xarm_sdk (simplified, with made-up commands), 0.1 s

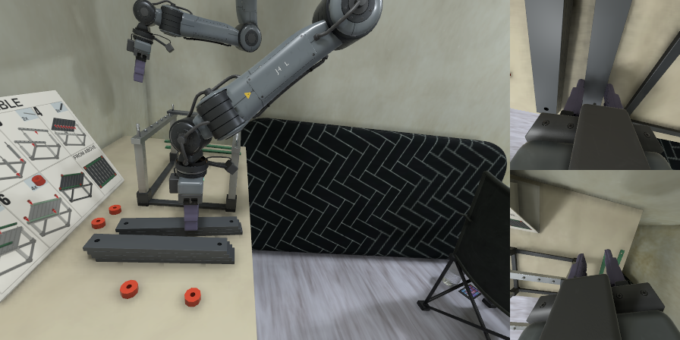R 373 -312 302, 20 -10 -98, -1 -100 10, 36. L 294 231 36, 0 0 -100, -27 -96 0, 39. Base. Camera 393 688 381, -44 -80 -40, -89 44 12
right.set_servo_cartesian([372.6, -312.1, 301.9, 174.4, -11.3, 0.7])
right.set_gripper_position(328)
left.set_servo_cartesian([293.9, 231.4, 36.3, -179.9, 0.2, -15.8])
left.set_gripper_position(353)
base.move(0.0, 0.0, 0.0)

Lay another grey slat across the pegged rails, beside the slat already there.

right.set_servo_cartesian([372.4, -312.4, 302.0, 174.4, -11.3, 0.7])
left.set_servo_cartesian([294.0, 231.4, 39.3, -179.9, 0.2, -15.8])
left.set_gripper_position(0)
